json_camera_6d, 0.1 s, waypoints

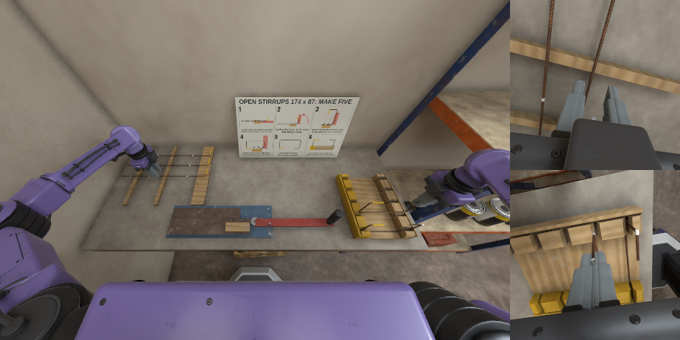R 554 109 569, 0 57 82, 0 82 -57, 3. L -437 8 748, 1 57 82, 8 82 -57, 26. Base. Head 0 55. Camera 682, 0 -57 -82
{"right": {"position": [0.554, 0.109, 0.569], "rotation": [1.000, -0.002, 0.003, 0.004, 0.824, -0.567], "gripper": 0.003}, "left": {"position": [-0.437, 0.008, 0.748], "rotation": [0.997, -0.070, 0.033, 0.076, 0.821, -0.566], "gripper": 0.026}, "base": [0.000, 0.000, 0.000], "head": [-0.001, 0.960]}

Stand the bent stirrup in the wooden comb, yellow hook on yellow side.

{"right": {"position": [0.557, 0.111, 0.567], "rotation": [1.000, -0.004, 0.000, 0.003, 0.820, -0.572], "gripper": 0.000}, "left": {"position": [-0.456, 0.004, 0.753], "rotation": [1.000, 0.003, 0.000, -0.003, 0.820, -0.572], "gripper": 0.026}, "base": [0.000, 0.000, 0.001], "head": [-0.001, 0.958]}
